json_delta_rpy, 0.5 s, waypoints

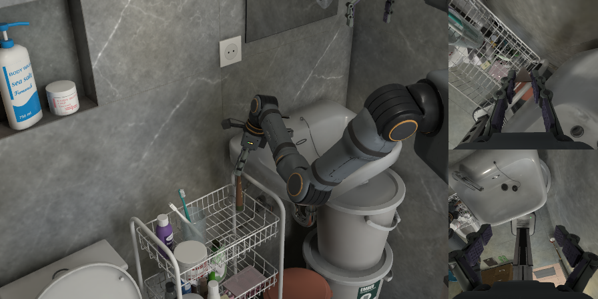R 607 13 1316, 0 0 -100, 0 -100 0, 106. L 534 437 929, 13 31 -94, 92 -39 0, 27. Camera -830 784 1874, 83 -18 -53, -23 -97 -3

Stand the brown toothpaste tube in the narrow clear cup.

{"right": {"position": {"x": 0.7, "y": 0.4, "z": -0.3}}, "left": {"position": {"x": -7.0, "y": 17.0, "z": 39.4}, "rotation": {"roll": 0.3, "pitch": -0.1, "yaw": 2.6}, "grip": 0.24}}
